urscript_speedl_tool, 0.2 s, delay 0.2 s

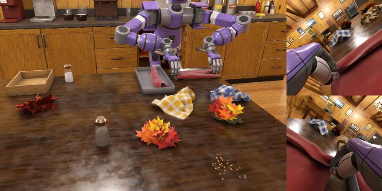R 201 482 1290, 9 92 -38, 21 -39 -89, 0, tips 15 43 122, 21 58 125, 4 58 124, -12 56 122. L 447 483 1335, 5 92 -39, -12 39 91, 1, tips 16 -42 122, 21 -57 125, 4 -59 124, -13 -56 121. Base. Camera 1258, 0 44 90, 100 0 0

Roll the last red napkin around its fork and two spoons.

speedl(in_tool([0.006, -0.018, -0.002, 0.19, -0.02, -0.01]), a=5) # right
rq_move(195) # right
set_thumb([0.000, 0.009, 0.003]) # right
set_index([-0.001, 0.000, 0.005]) # right
set_middle([0.000, 0.000, 0.000]) # right
set_ring([0.000, 0.003, 0.000]) # right
speedl(in_tool([0.003, 0.016, -0.005, -0.19, 0.00, 0.00]), a=5) # left
rq_move(196) # left
set_thumb([0.005, -0.004, 0.004]) # left
set_index([0.001, 0.003, 0.005]) # left
set_middle([0.000, 0.000, 0.000]) # left
set_ring([0.000, 0.000, 0.000]) # left
set_base([0.000, 0.000, 0.00])
